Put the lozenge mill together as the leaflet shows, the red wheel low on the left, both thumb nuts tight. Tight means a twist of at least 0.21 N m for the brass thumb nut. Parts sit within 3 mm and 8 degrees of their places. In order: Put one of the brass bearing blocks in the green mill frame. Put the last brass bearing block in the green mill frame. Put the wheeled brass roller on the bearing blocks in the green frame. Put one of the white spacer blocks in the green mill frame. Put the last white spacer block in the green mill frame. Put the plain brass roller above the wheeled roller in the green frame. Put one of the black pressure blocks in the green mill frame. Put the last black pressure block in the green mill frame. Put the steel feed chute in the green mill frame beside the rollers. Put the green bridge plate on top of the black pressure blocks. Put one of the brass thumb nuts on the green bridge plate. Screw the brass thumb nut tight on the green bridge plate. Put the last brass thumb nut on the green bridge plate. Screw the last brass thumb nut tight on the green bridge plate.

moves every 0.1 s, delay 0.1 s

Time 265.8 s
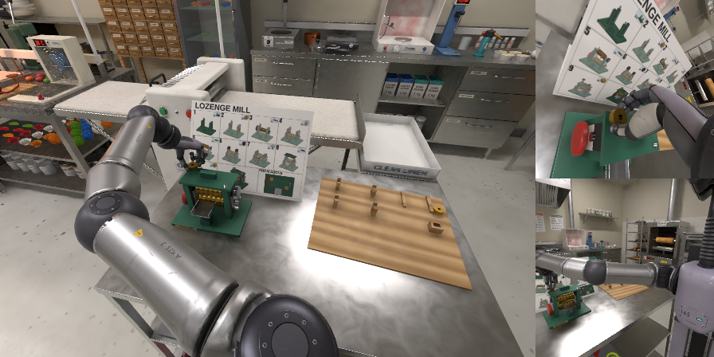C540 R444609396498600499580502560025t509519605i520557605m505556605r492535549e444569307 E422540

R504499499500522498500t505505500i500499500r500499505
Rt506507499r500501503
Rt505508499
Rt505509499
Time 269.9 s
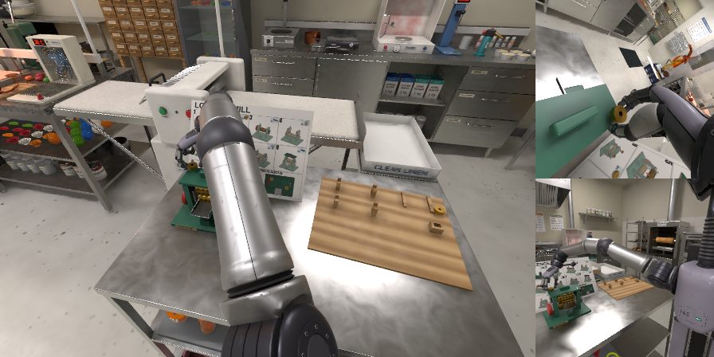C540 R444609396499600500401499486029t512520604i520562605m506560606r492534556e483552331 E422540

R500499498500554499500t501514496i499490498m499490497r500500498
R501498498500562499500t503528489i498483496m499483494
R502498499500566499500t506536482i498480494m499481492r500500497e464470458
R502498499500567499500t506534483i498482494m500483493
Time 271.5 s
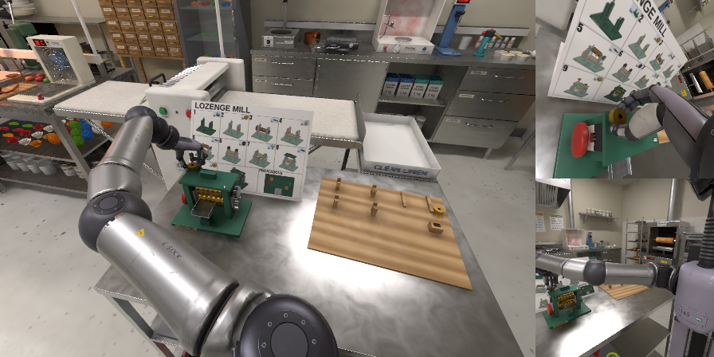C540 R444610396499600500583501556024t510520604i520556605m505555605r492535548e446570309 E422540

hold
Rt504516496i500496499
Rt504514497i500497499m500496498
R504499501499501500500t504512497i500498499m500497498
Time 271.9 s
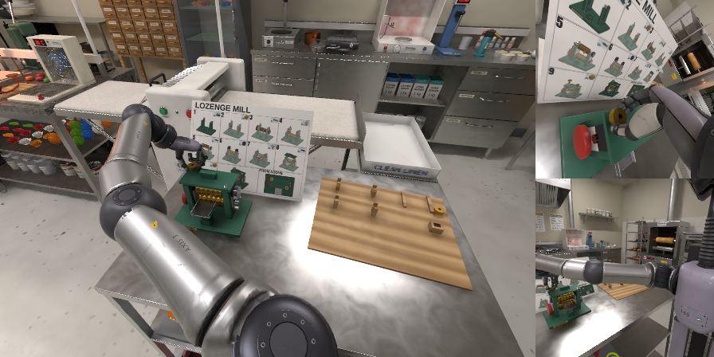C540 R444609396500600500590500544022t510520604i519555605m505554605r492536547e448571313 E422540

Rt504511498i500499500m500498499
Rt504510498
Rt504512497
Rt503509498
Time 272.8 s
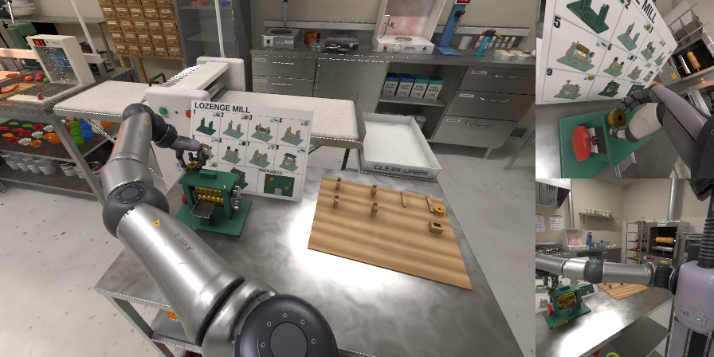C540 R444609396500600500590500543028t509516604i520557605m505556604r492536547e449571313 E422540

Rt503497500i500506500m500507500r500499504
Rt504498500m500505501
Rt504499500m500503501r500499504
Rt502501500r500499504
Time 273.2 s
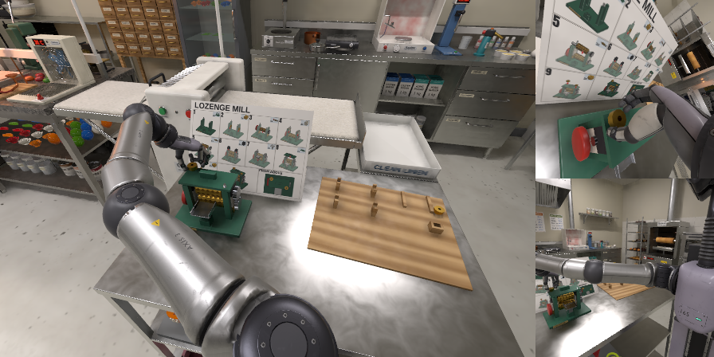C540 R444610396500600499590500543038t512513604i520563605m505563605r492535551e449571313 E422540

R501499499500495500500m500501500r500499504
R500499499500479501500r500499503e484499478
R500499499500460501500
R501498498501447500500
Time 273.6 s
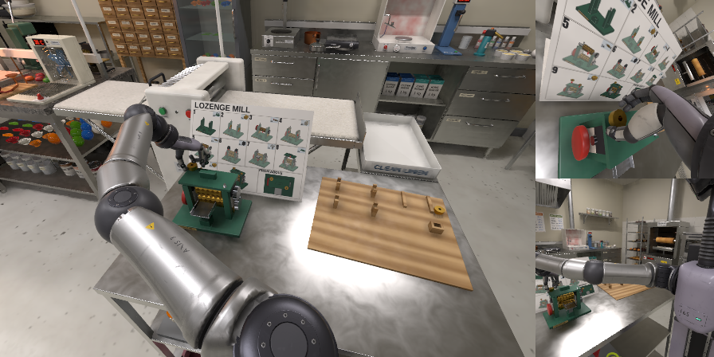C540 R444610396499600499584501554038t513513604i520564605m505564605r492534555e447570311 E422540

R502498497502442500500t500501500
R502498498502441499500e498458477
R502498499502440499500
R502498499502440499500e530439507
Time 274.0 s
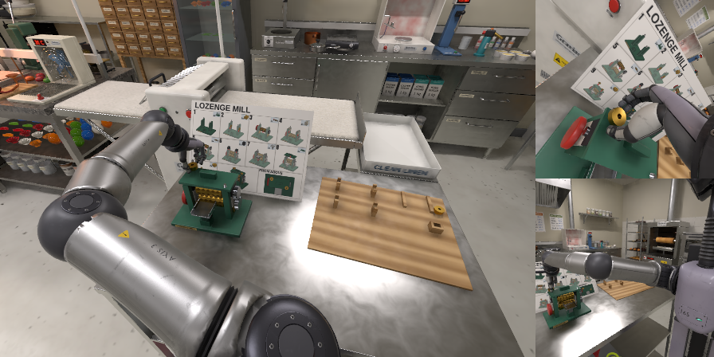C540 R444610396499600499533501594037t513514605i520564605m505564605r492534555e442562300 E422540

R502498499502440500500
R501498498501440500500
R500498498501439500500e565459538
R499498499501439501500
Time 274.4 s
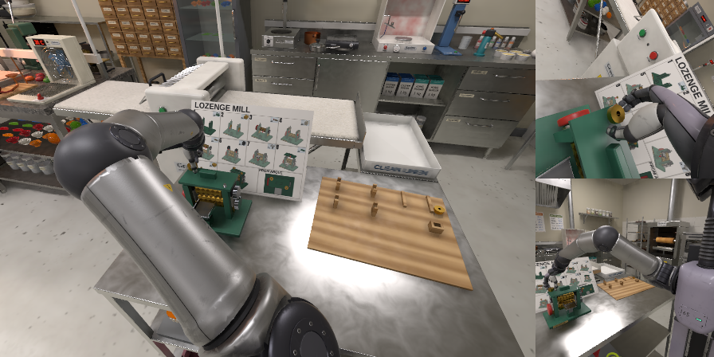C540 R445609396500600499465501594037t513514605i520564605m505564605r492534555e455541304 E422540

R499498499502441501500
R500498499502452501500
R501498499501465501500t500505500i500496500m500495500
hold
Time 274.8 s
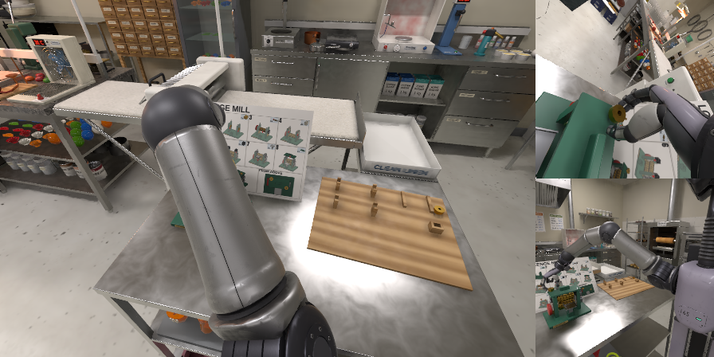C540 R444609396500600500417500556037t513514605i520563605m505564605r492534555e473536316 E422540

R500499499t500505500i500496500m500495500
Rt500504500i500501500m500495500
R500499498500505500500t499500500i500499500m500499500
R501500499500525499500t500510497i499494499m500495498r500500499e480494483
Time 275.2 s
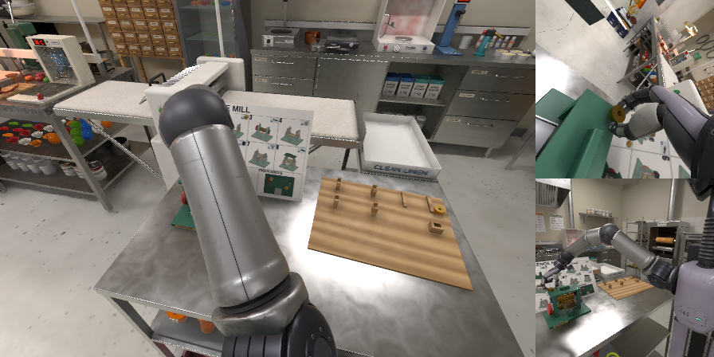C540 R444609396499600500411500546028t513520605i520562605m505558606r492534555e477537320 E422540

R501500499500547499500t502523492i499487497m500489495r500500498
R501500498500562499500t504535484i498480494m499483492r500500497
R500499498500568500500t505534483i498480493e430522454
R499499499501568500500t507531485i497478493m499487495r500500498
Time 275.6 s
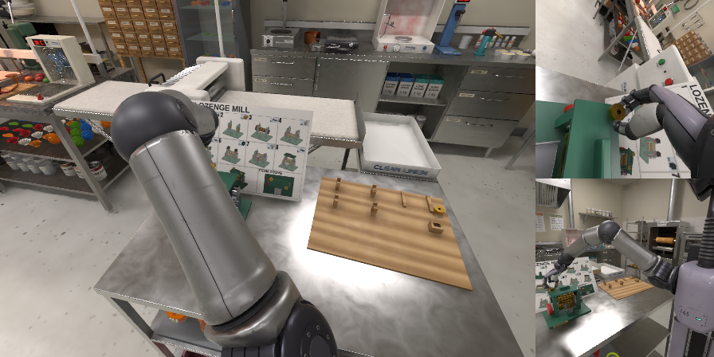C540 R445610396500600499445501584014t509529602i521559605m505552603r492534553e467536312 E422540

R497498499501567500500t509523490i497482495m500490497r500500498e430567463
R496498500501566499500t510513495i497486496m501504503r500500498
R496499500501567499500t511507498i497491498m501509505r500500498
R496499500501569499500t507501500i498496499m501507503r500500498
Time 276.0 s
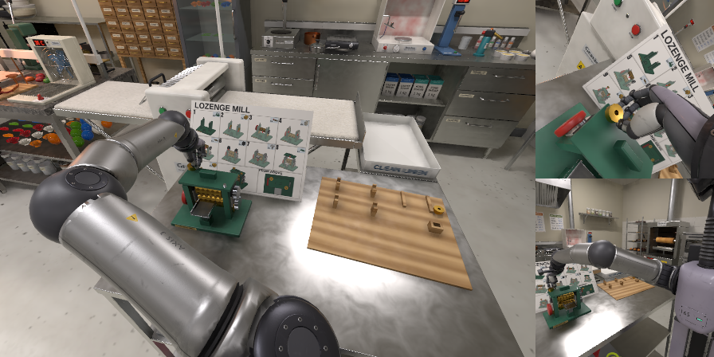C540 R446609396500600498519502598004t506533601i520554604m505545601r492534551e445553300 E422540

R494499500501569498500t507501501i500497500m500501501r500500498e507547530
R494500500501558498500t507498502i500499501m500499500r500501498e517531536
R495500500501543498500t509495503i500502501m500504501r500501499e520519535
R496500500501526498500t511494503i500503501r500501501
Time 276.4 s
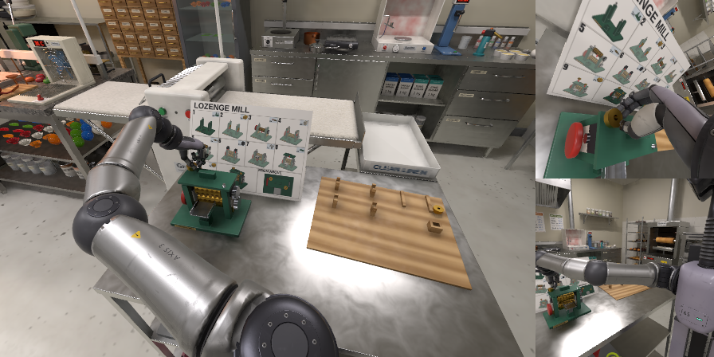C540 R445609396499600499579501561005t501532601i519551604m505549604r492534548e443569307 E422540

R496501501500514499500t510494503m500504501r500499507
Rt513494503i501503501m500503501
Rt516496502
R500500501t517499501r500500502
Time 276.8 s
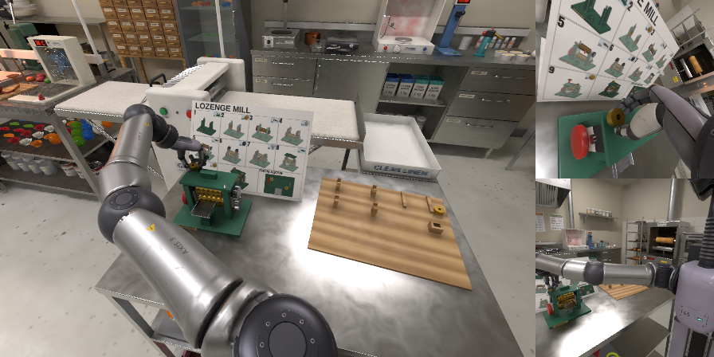C540 R445609396500600500588500547022t504521604i520555606m505555605r492534554e448572312 E422540

Rt515502500
Rt510505499
Rt505506498
Rt502507498
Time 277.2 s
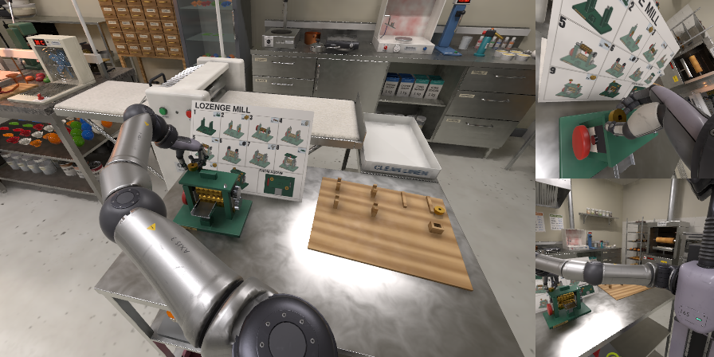C540 R444610396500600499589500547026t519517605i520556606m505555605r492534555e448572312 E422540

Rt500508499
Rt498501499i500507500m500507500
Rt497499499i500508500m500509500
Rt496498499
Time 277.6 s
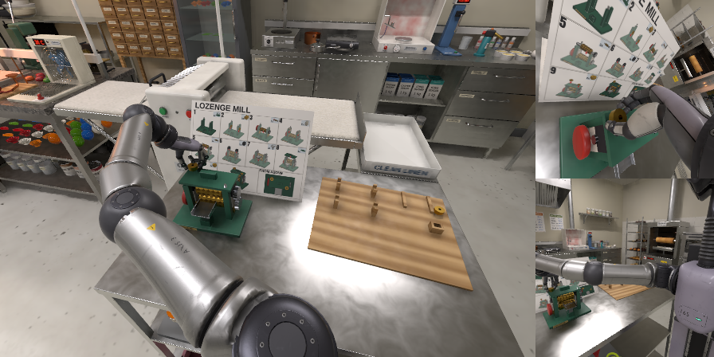C540 R444610396500600499589500547029t519518605i520559606m505559605r492534555e448572312 E422540

Rt496499499
Rt496500499
Rt496500500
R501499499500494500500t496501500
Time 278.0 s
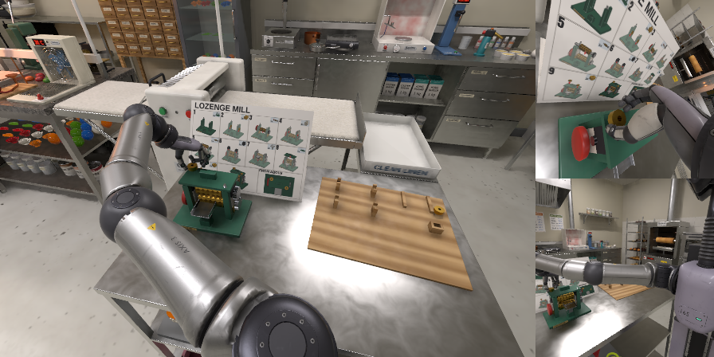C540 R444610396500600499589500546037t515515604i520564606m505564605r492534555e448572312 E422540

R500499499500476500500t497501500
R500499499501457501500
R500498497501444501500
R502497497502439500500e489465468
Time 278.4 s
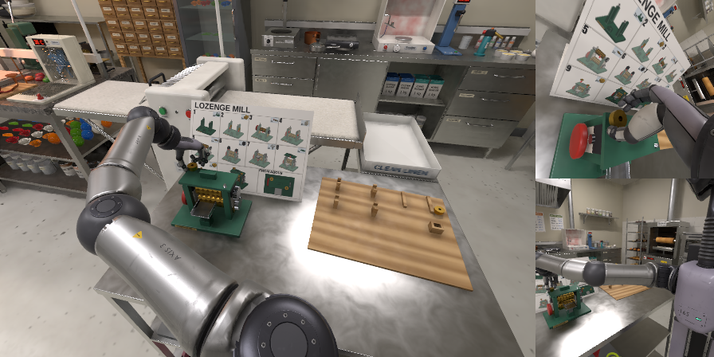C540 R444610396499600499571502571037t512514604i520564606m505564605r492534555e444570306 E422540

R502498498502438500500t500501501
R502499499502438499500t501500501
R501498498502438499500e537435513
R501498498502438500500
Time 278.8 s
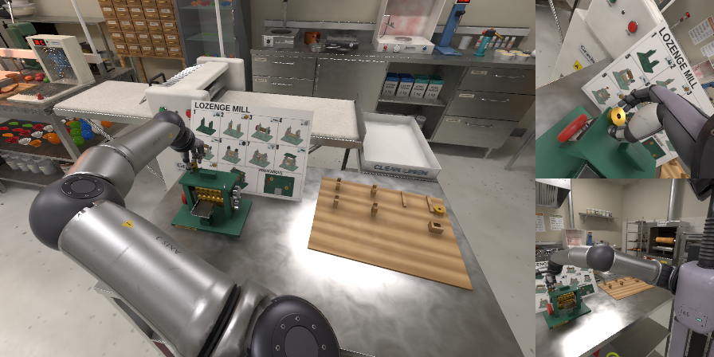C540 R444610396499600499507501600036t512515605i520564606m505564605r492534555e444555299 E422540

R500498498502437500500e561451535
R500498499502440501500
R499498499502451501500
R499498499501466501500t500506500i500493500m500495500
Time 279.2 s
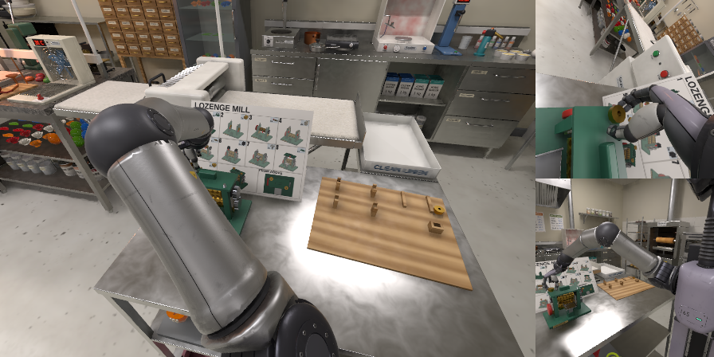C540 R444610396500600499442500581037t512515605i520564606m505564605r492534555e461538309 E422540

R499498498501481500500
R500499498500492500500i500494500m500495500
Rt500501499i499497499m500499499
R501499499500506500500t501510497i499492498m500496498r500500499
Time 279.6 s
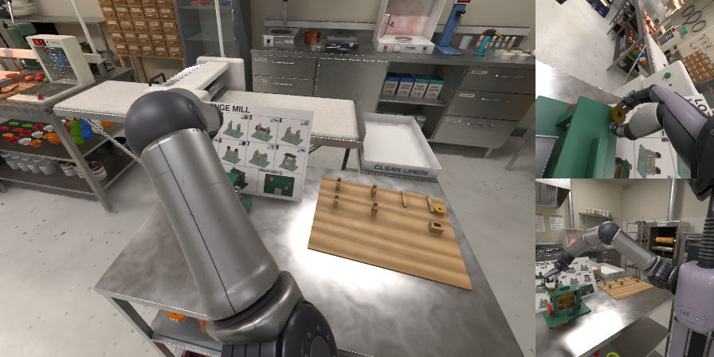C540 R444609396499600500425499566026t512520605i520559606m505559605r492534555e470536314 E422540

R501499499500525499500t502518495i498488497m500492497r500500497
R501499499500543499500t502515496i499490497m500494498e457510471
R501499499500556499500i498489497m500495499
R501499499500560500500t502516495i498487496r500500498
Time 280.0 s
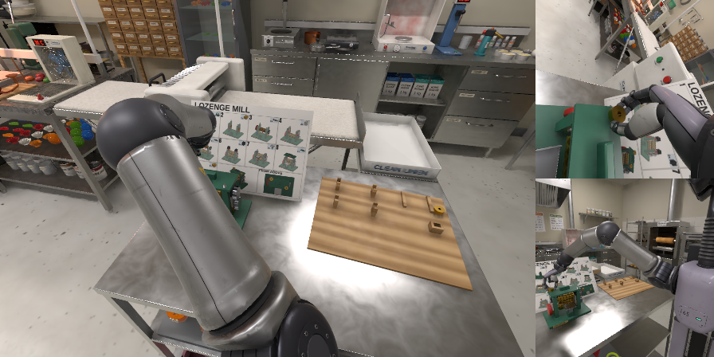C540 R444609396500600499448501585021t512523604i520558606m505556604r492534553e464537310 E422540

R501499500500562500500t502517494m500494498r500500498
R500500500501562500500t502517495r500500498e453568478
R500500500501563499500t502518495m500495499r500500498
R500500500501563499500i498489497m500496499r500500498
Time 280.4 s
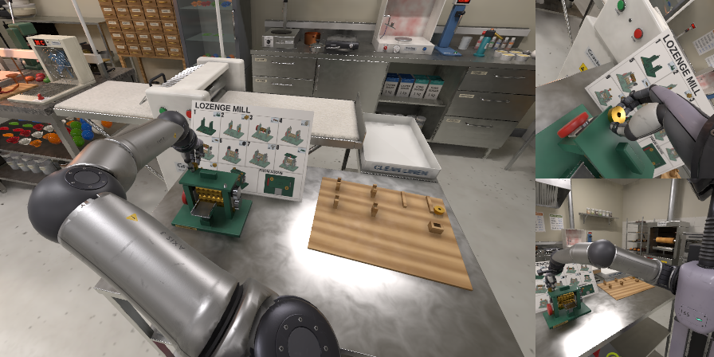C540 R444609396499600499515501599021t512522604i520556605m505554603r492534550e445552300 E422540

R501500501501564499500t504518495m500497499r500501498
R502500501501560499500t505515496i499492498m500498499
R503499500501548499500t506512497i499495499m499500500r500501499
R503499501501534499500t507510498i499496499m500501500
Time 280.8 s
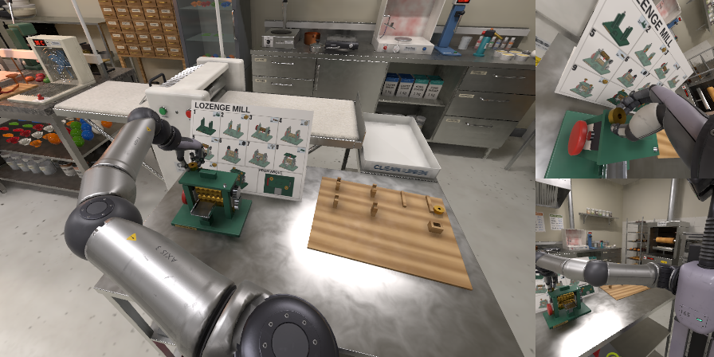C540 R444609396500600500575500566021t509521604i520555605m505554604r492535548e443569305 E422540

R503499501500520499500t507509498r499501499
hold
Rt506511498m500499500
Rt506516496i500494499m500497499
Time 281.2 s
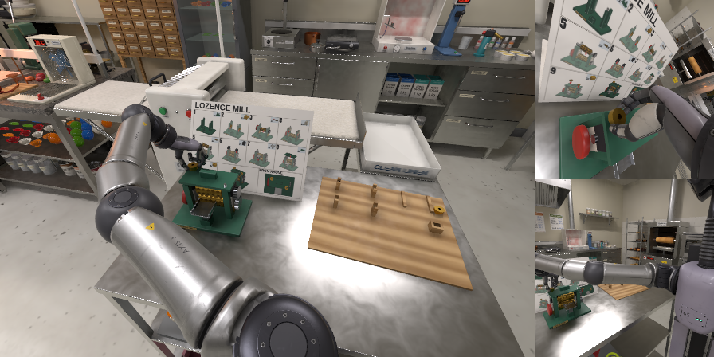C540 R444609396501600501588499547023t511519604i519555605m505555604r491536547e447571312 E422540

Rt506522494i499492498m500495498
Rt506521494m500496499
Rt506518495i499493498m500497499
Rt506515496i499494498m500498499
Rt503507499i500497500m500499500
Rt500499500i500501500m500501500
Rt500499500i500502500m500502500
Rt500498500i500504500m500503500
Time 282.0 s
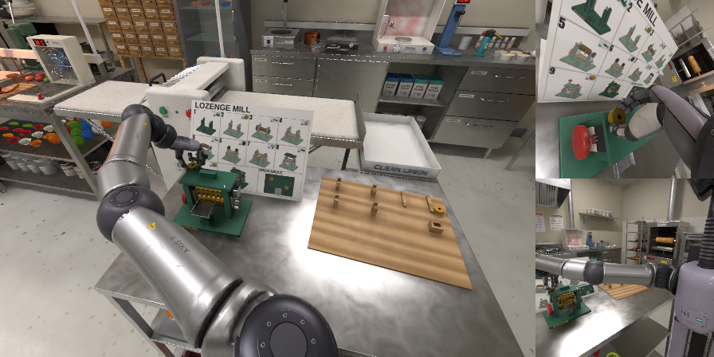C540 R444609396501600501589499546023t510518604i520555606m505554604r491536547e448571312 E422540

Rt501498500i500505500m500504500
R501499499t502497500i500508500m500506501r500499503
Rt503497500i500506500m500506501r500499504
Rt503498500m500505501r500499505
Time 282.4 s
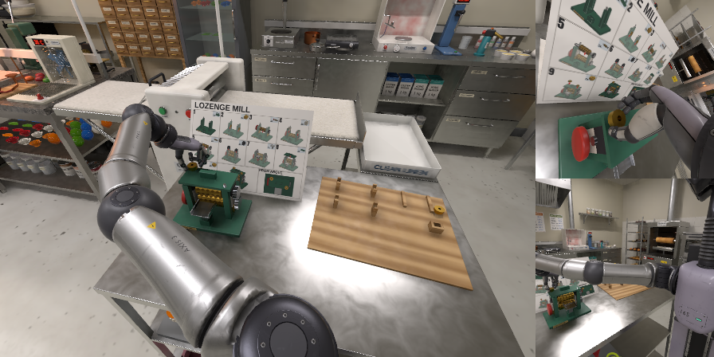C540 R444609396501600500589499546033t510514604i520560606m505559604r491535548e448571312 E422540

Rt502500500r501499505
Rt501501500
R500499499500486501500t500502500e490500486
R500499499500467501500r500500501
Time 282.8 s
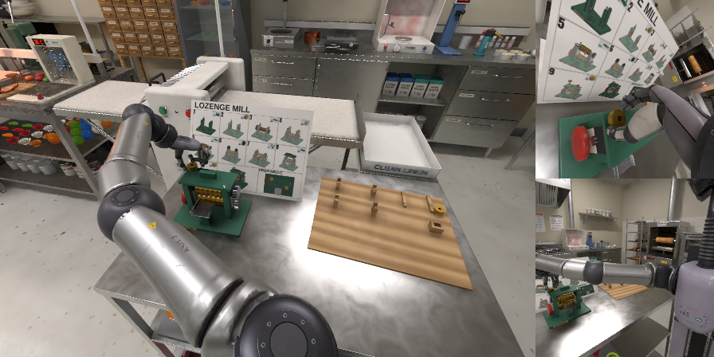C540 R444609396501600500589499546038t513513604i520564606m505564605r492534554e448571312 E422540

R500499498500450501500e477485460
R501498497501442500500
R502498498502439500500e495460475
R503499499502439500500
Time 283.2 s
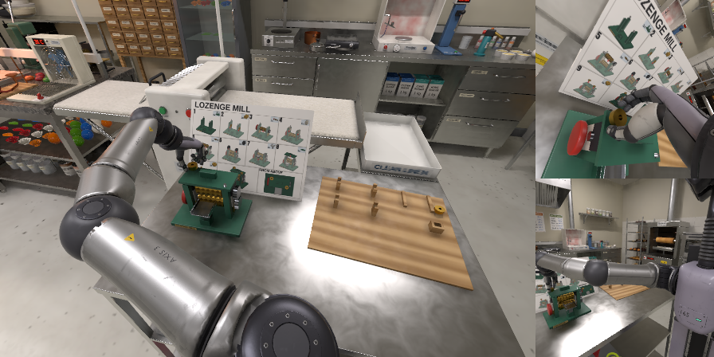C540 R444609396499600499558502581037t513515604i520564606m505564605r492534555e442566302 E422540

R502499499502439500500
R502499499502439499500e544437520
R501498499502438499500
R500498499501438500500
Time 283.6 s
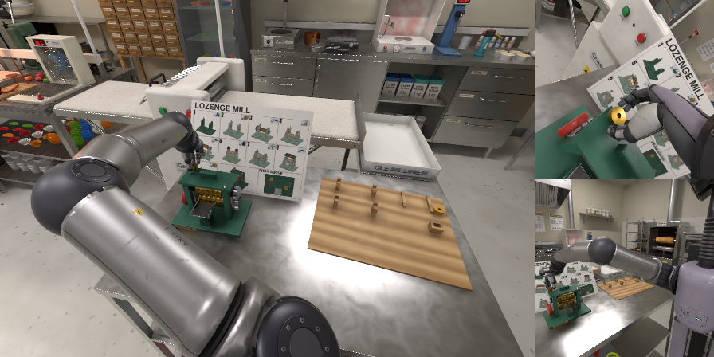C540 R444610396499600499492501600037t513515604i520564606m505564605r492534555e448547301 E422540

R499498499501438500500e560477541
R499498499501438501500
R500498499501437501500
R501498499501438501500e536525541
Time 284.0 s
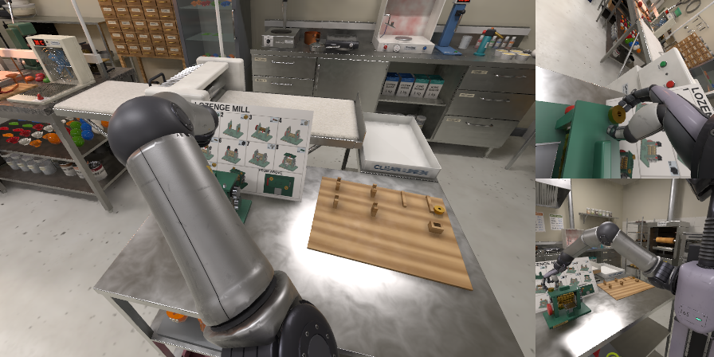C540 R444610396500600499429501570037t513515604i520564606m505564605r492534555e468537314 E422540

R502499500501447501500
R502499499501460500500t500502500i500498500m500499500
R502499499501475500500t500505500i500494500m500495500
hold
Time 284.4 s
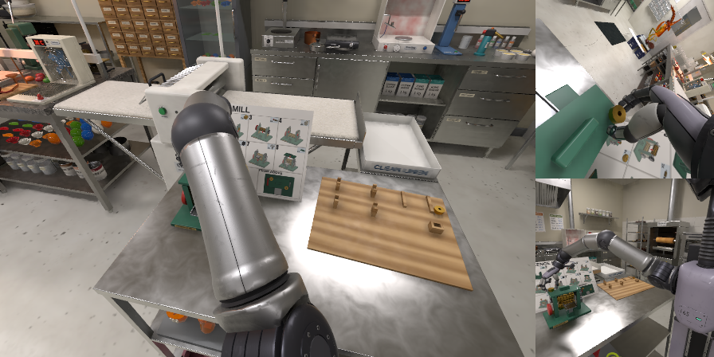C540 R444610396500600499401500514036t513515604i520564606m505564605r492534555e478545325 E422540

R501499499500496500500t500504500i500494500m500495500
R500499499500501500500t500504500i500499499m500496500
R500500498499516500500t500501500i500497499m500499500
R501500498499535500500t501511497i499492498m500495498r500500499
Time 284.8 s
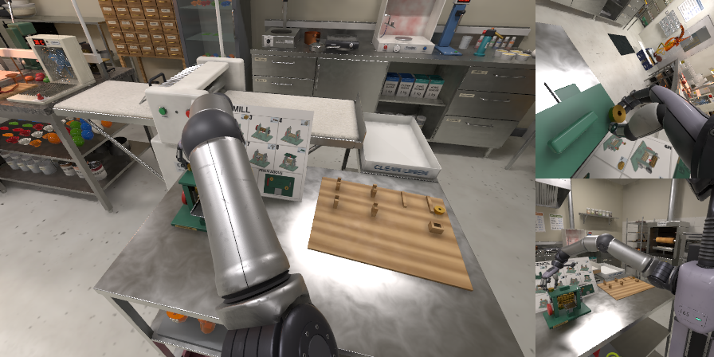C540 R444610396500600500400500504027t513520604i520560606m505558605r492534555e479548327 E422540

R501499498500552500500t502523492i498485497m499490496r500500498e476468467
R501498498500560499500t504531486i498482494m499486493
R501498499500564499500t504528488m499488495r500500498
R501499499500564499500i498482494m500488495r500500498
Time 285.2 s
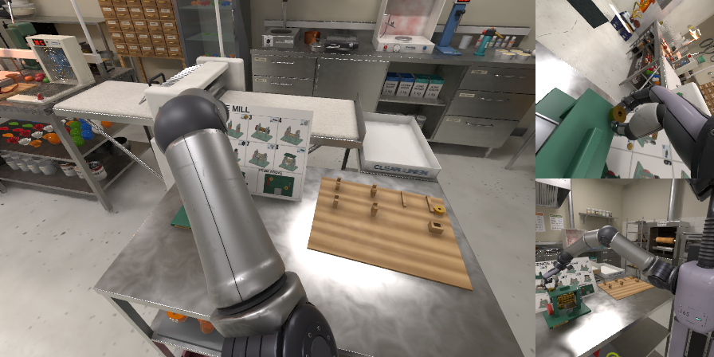C540 R444610396500600499414501550020t512524603i520558605m505555604r492534553e473539318 E422540

R501499500500564499500t504525491i498485496m500490497r500500498e438519457
R501499500501564499500t504520493i498487497m500493498r500500498
R500499500501564500500t503512496i498491498m500497499r500500498
R500500501501564500500t502508498i498494498m500501500r500500498
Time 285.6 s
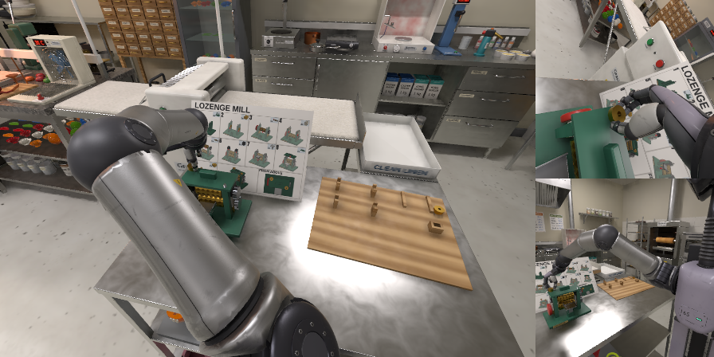C540 R444610396500600498470502595019t512523604i521556605m505553604r492534551e454542305 E422540

R500500501500564500500t502507499i498496499r500500498e469567492
R501500501500564499500t503507499i499497500m500502501r500501498
R501500500500555498500t505507499i499499500m500501501
R502500500501542498500t506507499r500501500
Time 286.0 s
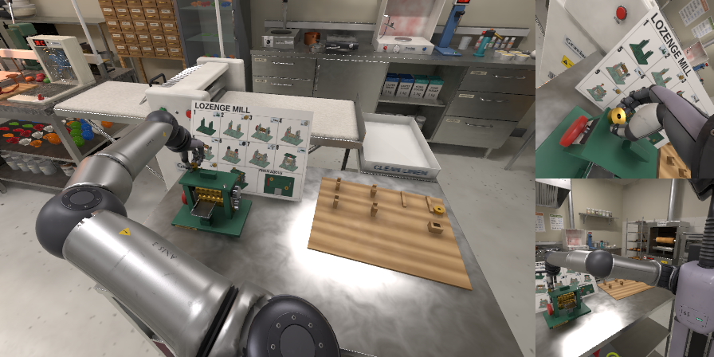C540 R444610396498600498541502591023t510519605i520555605m505554604r492534548e442562300 E422540

R502500500501527499500t505506499r500501501
R501500500500515499500r500500502
Rt506507499
R501500501t507512498i500498500m500498499
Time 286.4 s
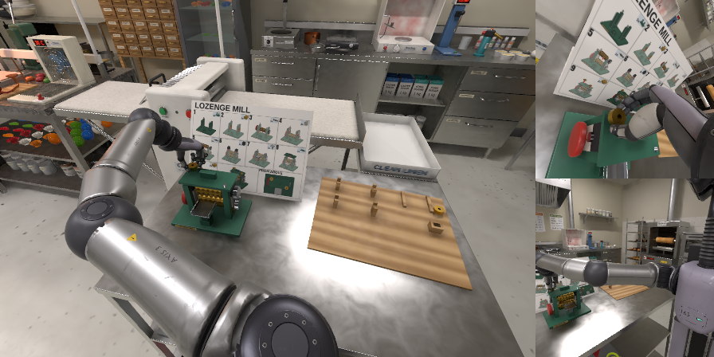C540 R444610396499600500572500569024t509519604i519555605m505555605r492535549e443569305 E422540

Rt508517496i500497499m500496498r500501499
Rt508517496r500501498
Rt508513497m500499499
Rm500499500r500500498
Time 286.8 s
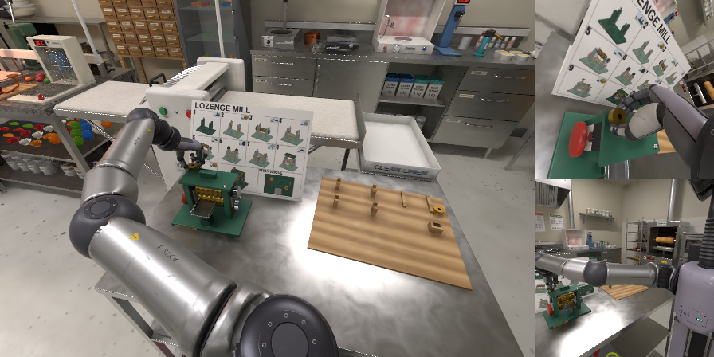C540 R444610396500600500574500568022t510520604i520555605m505554604r492536549e443569306 E422540

Rt505508499i500498500r500500499
Rt501502500i500499500m500499500r500500501
Rt500499500i500501500m500501500
Rt500498500i500503500m500503500
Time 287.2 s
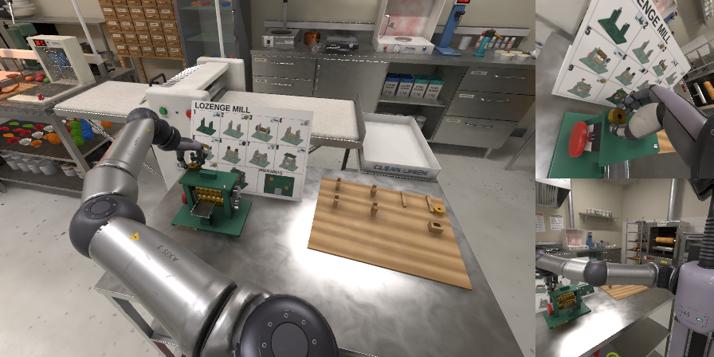C540 R444610396500600500574500568023t510519605i520555605m505554604r492536547e443569306 E422540

Rt501498500i500505500m500504500
Rt502497500i500506500m500507500
Rt503497500i500506500m500507501r500499503
Rt504498500r500499504
